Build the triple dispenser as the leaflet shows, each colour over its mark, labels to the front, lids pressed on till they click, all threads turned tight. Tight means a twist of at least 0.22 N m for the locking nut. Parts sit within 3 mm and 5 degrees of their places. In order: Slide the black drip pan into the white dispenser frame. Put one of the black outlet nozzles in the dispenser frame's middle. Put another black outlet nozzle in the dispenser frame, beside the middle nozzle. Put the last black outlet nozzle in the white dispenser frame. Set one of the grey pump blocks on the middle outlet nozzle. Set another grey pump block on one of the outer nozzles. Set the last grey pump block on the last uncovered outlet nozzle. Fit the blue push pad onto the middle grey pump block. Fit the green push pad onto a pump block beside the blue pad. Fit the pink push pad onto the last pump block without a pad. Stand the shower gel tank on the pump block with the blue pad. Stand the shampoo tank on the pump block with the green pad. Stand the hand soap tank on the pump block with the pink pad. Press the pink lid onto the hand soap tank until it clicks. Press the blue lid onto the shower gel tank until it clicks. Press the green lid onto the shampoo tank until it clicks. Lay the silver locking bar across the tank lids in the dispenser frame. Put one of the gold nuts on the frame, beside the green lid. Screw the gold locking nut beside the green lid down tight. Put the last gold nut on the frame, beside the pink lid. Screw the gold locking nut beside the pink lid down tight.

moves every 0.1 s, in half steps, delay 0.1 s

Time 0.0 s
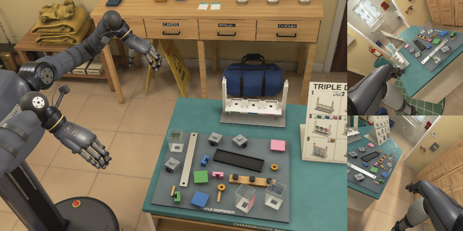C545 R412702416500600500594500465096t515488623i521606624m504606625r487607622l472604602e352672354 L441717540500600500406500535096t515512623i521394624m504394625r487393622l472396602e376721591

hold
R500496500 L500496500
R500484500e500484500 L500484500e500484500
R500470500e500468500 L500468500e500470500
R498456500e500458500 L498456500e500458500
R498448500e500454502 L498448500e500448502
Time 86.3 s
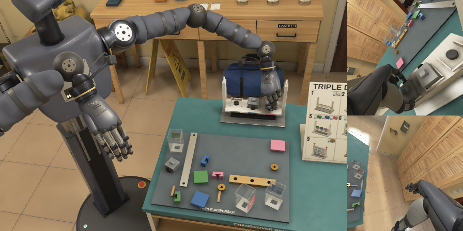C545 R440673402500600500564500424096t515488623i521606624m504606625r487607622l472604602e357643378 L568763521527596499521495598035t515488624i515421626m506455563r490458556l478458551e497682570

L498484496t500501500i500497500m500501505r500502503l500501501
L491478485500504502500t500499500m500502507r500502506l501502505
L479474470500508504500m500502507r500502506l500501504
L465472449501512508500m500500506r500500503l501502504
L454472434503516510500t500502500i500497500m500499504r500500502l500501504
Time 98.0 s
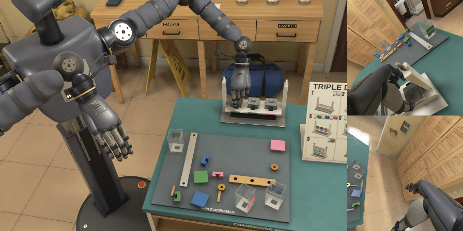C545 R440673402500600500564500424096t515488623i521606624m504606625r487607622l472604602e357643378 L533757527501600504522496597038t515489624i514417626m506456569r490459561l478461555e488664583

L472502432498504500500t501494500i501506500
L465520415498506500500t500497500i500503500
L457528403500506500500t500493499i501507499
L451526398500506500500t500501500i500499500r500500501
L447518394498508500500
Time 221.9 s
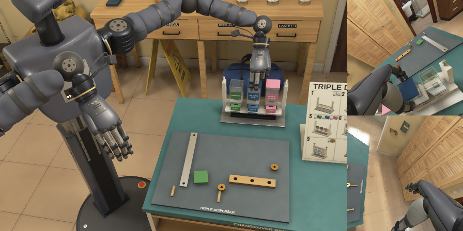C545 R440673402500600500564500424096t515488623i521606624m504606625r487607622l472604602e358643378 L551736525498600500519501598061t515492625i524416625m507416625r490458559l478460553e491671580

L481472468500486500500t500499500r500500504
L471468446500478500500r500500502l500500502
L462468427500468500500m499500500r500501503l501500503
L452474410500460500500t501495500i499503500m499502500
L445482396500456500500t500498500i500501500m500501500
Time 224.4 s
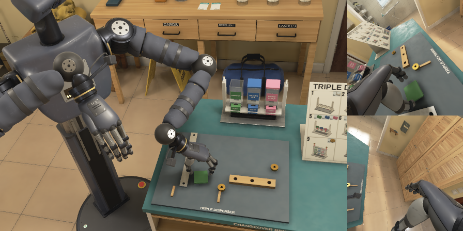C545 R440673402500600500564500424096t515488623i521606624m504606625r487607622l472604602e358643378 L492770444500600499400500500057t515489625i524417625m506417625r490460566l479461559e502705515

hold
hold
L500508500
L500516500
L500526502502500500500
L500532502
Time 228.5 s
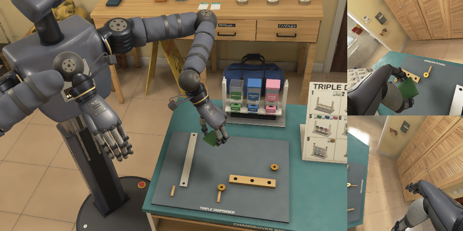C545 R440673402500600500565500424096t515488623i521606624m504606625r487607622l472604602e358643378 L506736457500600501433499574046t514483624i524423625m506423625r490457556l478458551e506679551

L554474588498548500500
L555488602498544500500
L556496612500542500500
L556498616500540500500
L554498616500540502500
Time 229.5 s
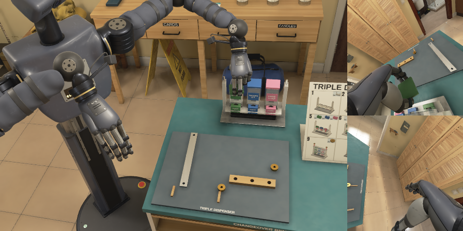C545 R440673402500600500564500424096t515488623i521606624m504606625r487607622l472604602e358643378 L532730514500600500505500600046t514483624i524423625m506423625r490457556l478458551e481668590

L507512576502524500500
L504514552502518500500t504464489
L502516528
L501514510500504502500
L500508502
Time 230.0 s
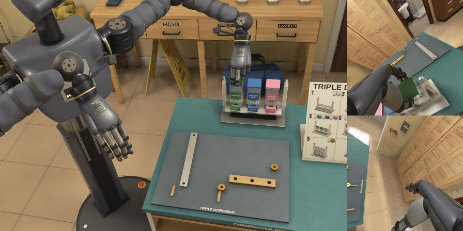C545 R440673402500600500564500424096t515488623i521606624m504606625r487607622l472604602e358643378 L534734529500600500521500598046t515483624i524423625m506423625r490457556l478458551e478668593

L500502500502502500500
hold
hold
hold
L500502502496498502500
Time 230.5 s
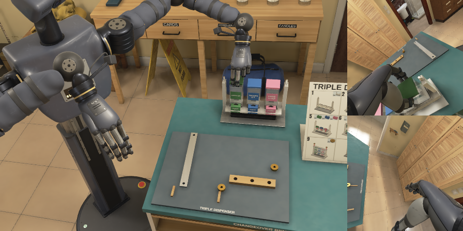C545 R440673402500600500564500424096t515488623i521606624m504606625r487607622l472604602e358643378 L534734530500600501522499597046t515483624i524423625m506423625r490457556l478458551e479668592

L500504502494498503500
L500506502
L500506500
L500508500
L498510500
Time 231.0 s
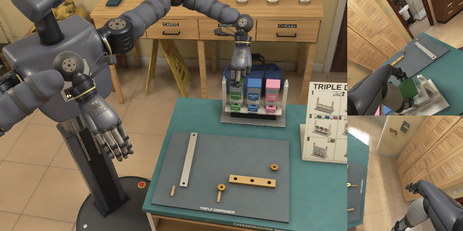C545 R440673402500600500564500424096t515488623i521606624m504606625r487607622l472604602e358643378 L534736530499600498522502598046t515483624i524423625m506423625r490457556l478458551e479668592

L498510500
L500508500
L500508500
L500512500
L500514502
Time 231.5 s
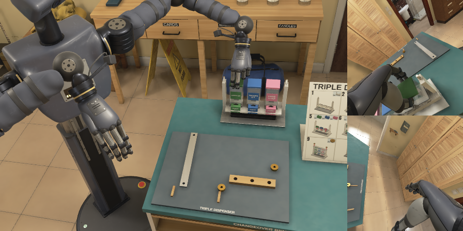C545 R440673402500600500564500424096t515488623i521606624m504606625r487607622l472604602e358643378 L534738530499600498521502598046t515483624i524423625m506423625r490457556l478458551e479668592

L500518502
L500522502
L500524502
L500524502
hold
hold
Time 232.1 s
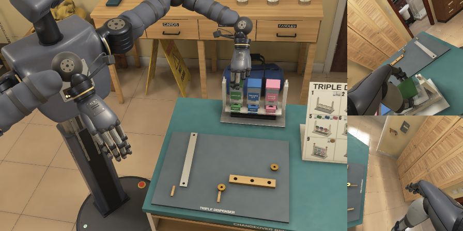C545 R439673402500600500565500424096t515488623i521606624m504606625r487607622l472604602e358643378 L534738529500600498521502598046t514484624i524423625m506423625r490457556l478458551e479668592

L500510502
L500500504t503472494i499514498m500513497
L502498502t501490499i500505500m500505499
Lt500501500i500499500m500499500
L498498500t500502500i500498500m500498500
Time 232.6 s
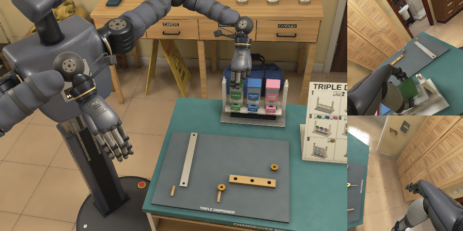C545 R441673402500600500564500424096t515488623i521606624m504606625r487607622l472604602e358643378 L534738530499600499522502598047t515485624i524422625m506422625r490457556l478458551e479668592

L498496500t500503500i500497500m500497500
Lt500504500i500496500m500496500
L502496500t500506500i500494500m500494500r500502504l501502503
L500492502t500504500i500496500m500496500l500501503
L500486502t500501500i500499500m500499500r500502507l500501504
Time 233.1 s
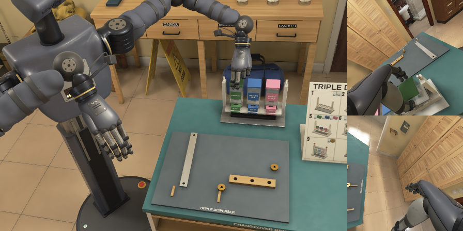C545 R440673402500600500564500424096t515488623i521606624m504606625r487607622l472604602e358643378 L534737530499600499522502598059t515491624i524416625m506416625r490458557l478459552e479668592

L498474500r500500504l500501502
L498466498r500500503l501502504
L500470498r500500502
L500480500r500500502l501501503
L500492500r500500502
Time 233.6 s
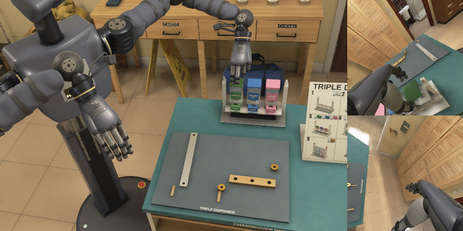C545 R440673402500600500564500424096t515488623i521606624m504606625r487607622l472604602e358643378 L534730530499600499522502598060t515491624i524416625m506416625r490459563l479461558e478667593

Lr500500502l500500502
hold
Lr500501501
hold
Lt500502501i499497501m500505499
Lt500509501i496489501m499521490
Lt500516500i494484500m499534472
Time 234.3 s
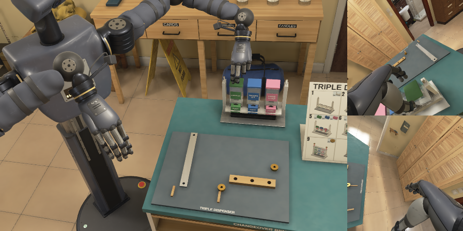C545 R440673402500600500564500424096t515488623i521606624m504606625r487607622l472604602e358643378 L534730530499600499522502598060t515492625i523414626m506419624r490460566l478461560e478667593

Lt501518498i494484498m500534458
Lt501513497i495489497m501518463
Lm501507477
Lt500503499m500501491
Lm500501496
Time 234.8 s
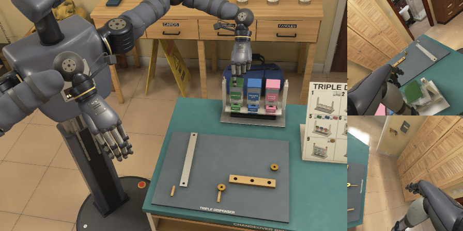C545 R440673402500600500564500424096t515488623i521606624m504606625r487607622l472604602e358643378 L534730530499600499522502598071t516511623i516395624m506456577r490460566l478461560e478667593

hold
hold
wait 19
L493498491500504500500t500486502i500515502
L486500479500512500500t500483500i499518497
L476500460500522500500t500484497i500516495
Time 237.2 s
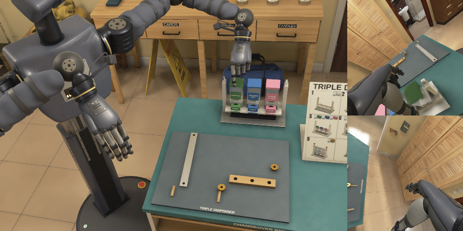C545 R440673402500600500564500424096t515488623i521606624m504606625r487607622l472604602e358643378 L533729528499600498524502597062t515506624i515403625m506457575r490460566l478461560e478667593

L467500441500532500500t500489491i500513484
L453500422500540500500t501488484i501511486
L440502409500542500500t501490486i501511489
L431502402500538500500t501490490i501503496
L427500402500534500500t500496496i501503499
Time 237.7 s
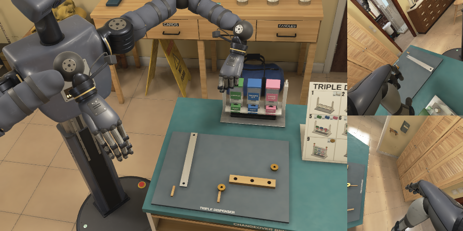C545 R440673402500600500564500424096t515488623i521606624m504606625r487607622l472604602e358643378 L521730509498600499554501584029t516485608i516425608m506457575r490460566l478461560e485669587

L424502406500528500500t500496499i500501500
L424508412500526500500i500504500m500500499l500500499
L429520422500534500500t500499500i500501500l501500500
L434532431498542500500t500497499i501503499l501500499
L441544441498552500500t500499500i500499500l501500500e546516426
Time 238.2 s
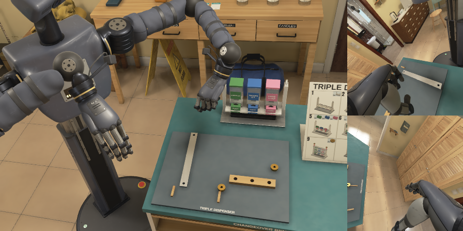C545 R440673402500600500564500424096t515488623i521606624m504606625r487607622l472604602e358643378 L501733486499600500577501564023t517480606i517428607m506457574r490460566l479461559e496672574

L446554451500560500500t500500501e545518412
L450560454500566498500t500501501m500500501e540524406
L450564458500568498500e534530401
L455564462498562500500
L459566467500554500500
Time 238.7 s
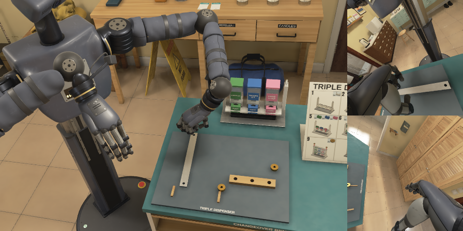C545 R440673402500600500564500424096t515488623i521606624m504606625r487607622l472604602e358643378 L487748473500600500599500512023t516479607i517427607m506457575r490460566l479461559e507678550

L468568475500542500500
L478570482500530500500
L487570491498518498500
L494568497e496526474
L498558500e496520482
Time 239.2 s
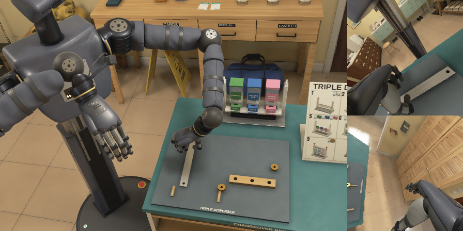C545 R440673402500600500564500424096t515488623i521606624m504606625r487607622l472604602e358643378 L481767468500600500598500481023t516479607i517427607m506457575r490460566l479461559e508688532

L500546500500500500500
L500532500
L500520500
hold
L500502502
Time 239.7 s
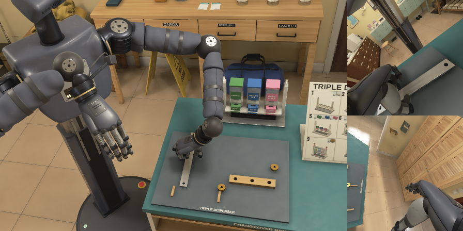C545 R440673402500600500564500424096t515488623i521606624m504606625r487607622l472604602e358643378 L481777468500600500598500481023t516479607i517427607m506457575r490460566l479461559e507693528

hold
hold
L500506500
L500512500
L500520500
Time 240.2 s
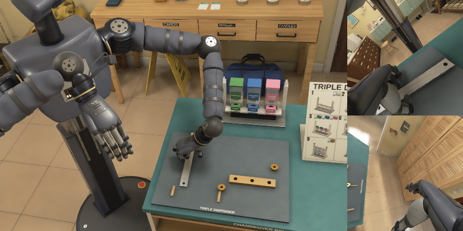C545 R440673402500600500564500424096t515488623i521606624m504606625r487607622l472604602e358643378 L481778468500600500598500482023t516479607i517427607m506457575r490460566l479461559e507693529

L500526502
L500524502
L500516500
L500508500
hold
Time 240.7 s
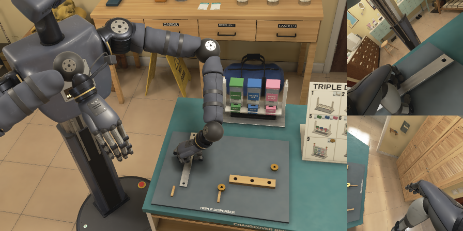C545 R440673402500600500564500424096t515488623i521606624m504606625r487607622l472604602e358643378 L481783468500600500598500482023t517479606i517427607m506457575r490460566l479461559e507696527

L500502500t500496500i500503501
Lt501489500i501510501
Lt500497499i500502500m500500499
Lt500496499i500503499m500500497r500500498l500499498
Lt500497498i500503498r500500497l500500497
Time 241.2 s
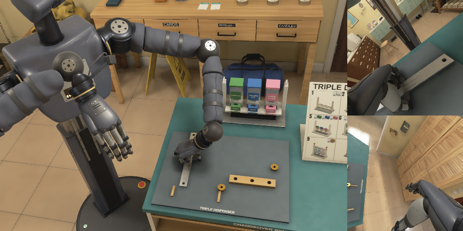C545 R440673402500600500564500424096t515488623i521606624m504606625r487607622l472604602e358643378 L481783468500600500598500482015t517474606i517432607m506457574r490460566l479461559e507696527

L500496500m500500497l501500497
L500488500t501496499i501505499m500500497r500500497l501500497
L500476500t501495499i501505499m501500497r500500497
L500468500m501500497l500500498
L498464500t500494498m500500497r500500497l500500498
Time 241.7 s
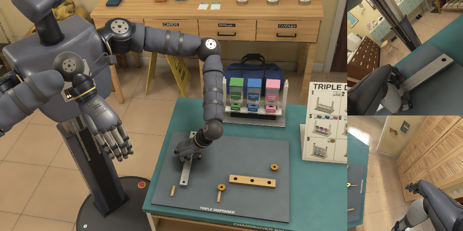C545 R440673402500600500564500424096t515488623i521606624m504606625r487607622l472604602e358643378 L481780468500600500598500482012t517472606i518433607m506456569r490460561l479461555e507695528

L500464500i500506498m500500497l500500498
L500472500m500500497r500499497l500499498e504482504
L500482500i501506498m500500497
L498490500
Lm500499498r500499499l500499499
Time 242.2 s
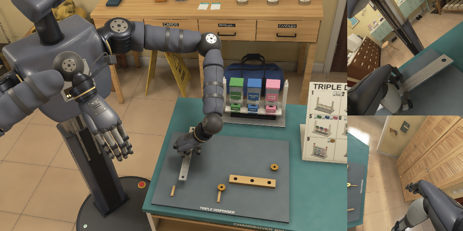C545 R440673402500600500565500424096t515488623i521606624m504606625r487607622l472604602e358643378 L481773468500600500598500482012t517472606i517433607m506456565r490459558l479460552e508691530

hold
hold
L506492503500498500500m500499499r499499499l500499499
L511482509500494500500
L521464516500488500500
L530446523500484500500
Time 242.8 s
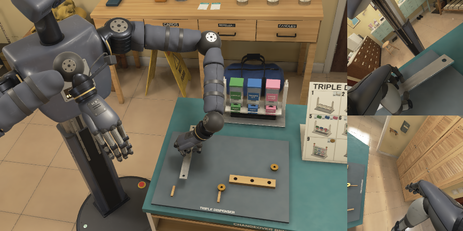C545 R440673402500600500564500424096t515488623i521606624m504606625r487607622l472604602e358643378 L482771469500600500599500483013t517472606i517433607m506455563r490458556l478458551e508690532

L543426532500478500500
L552414542500474500500
L556408543500472500500
L558406545500470500500
L560410547502468500500
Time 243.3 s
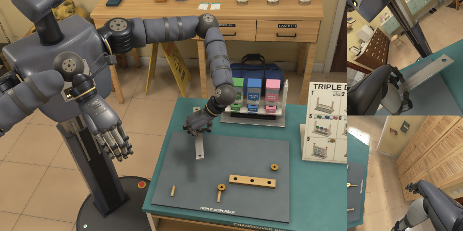C545 R440673402500600500565500424096t515488623i521606624m504606625r487607622l472604602e358643378 L494752478500600500600500504013t517472606i517433607m506455562r490458556l478458551e507680549

L562418549502466500500
L569434552502464500500
L575450560502460500500
L582470567502454500500
L586484571500450500500
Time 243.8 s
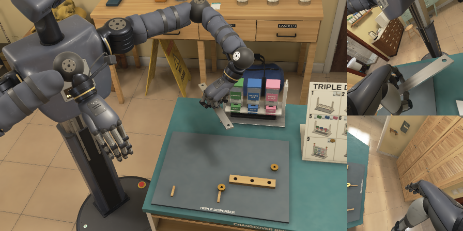C545 R440673402500600500564500424096t515488623i521606624m504606625r487607622l472604602e358643378 L512732492500600501593500537013t517472606i517433607m506455562r490458556l478458551e501674566

L589490573500446498500
L589492575502442498500
L585492575502438500500
L583490573502438500500
L576494566502442498500
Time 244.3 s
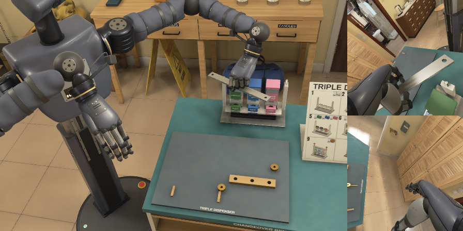C545 R440673402500600500564500424096t515488623i521606624m504606625r487607622l472604602e358643378 L536729512500600501562499578013t517472606i517433607m506455562r490458556l478458551e494671576

L565500557502448498500
L548508544502460498500
L533510529502472500500
L517512515500486500500
L506510505
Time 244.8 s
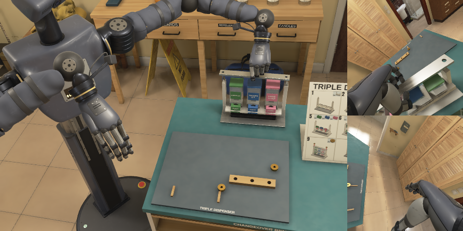C545 R440673402500600500564500424096t515488623i521606624m504606625r487607622l472604602e358643378 L552730526499600502524498597013t517472606i517433607m506455562r490458556l478458551e491670580

L500506500500500498500
hold
L498498500
hold
hold
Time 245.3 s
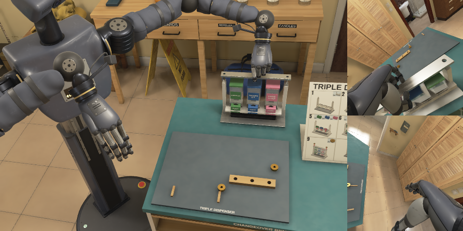C545 R440673402500600500564500424096t515488623i521606624m504606625r487607622l472604602e358643378 L552732526499600502522498598013t517472606i517433607m506455562r490458556l478458551e491670580

hold
hold
L500496498
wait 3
L498502500500498502500
L496506498
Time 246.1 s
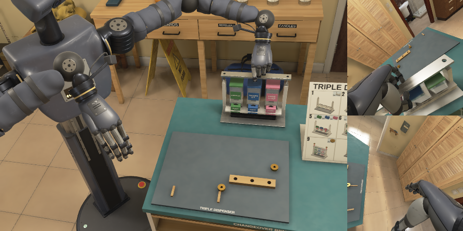C545 R440673402500600500564500424096t515488623i521606624m504606625r487607622l472604602e358643378 L553731526499600502522498598013t517472606i517433607m506455562r490458556l478458551e491670580

L496508498500498502500
L498506498
L500504496
L500504496
L498504500
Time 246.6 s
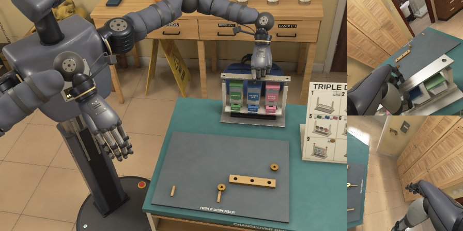C545 R440673402500600500564500424096t515488623i521606624m504606625r487607622l472604602e358643378 L552733525498600502521498598013t517472606i517433607m506455562r490458556l478458551e492670579

L498504502
hold
hold
hold
L498502500
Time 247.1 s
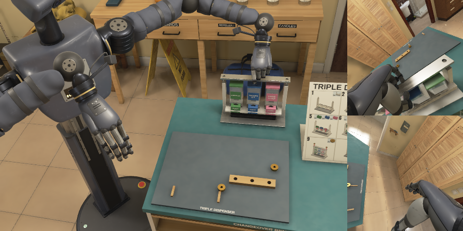C545 R440673402500600500564500424096t515488623i521606624m504606625r487607622l472604602e358643378 L552734526498600502521498598013t517472606i517433607m506455562r490458556l478458551e492670579

L498506500498500498500
L498508502
L500508502
L500508500
L500508498
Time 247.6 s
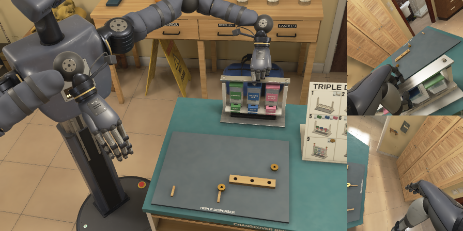C545 R440673402500600500564500424096t515488623i521606624m504606625r487607622l472604602e358643378 L552736526499600501521499598013t517472606i517433607m506455562r490458556l478458551e492670580

L498508498
L498508500
hold
L500502500
hold
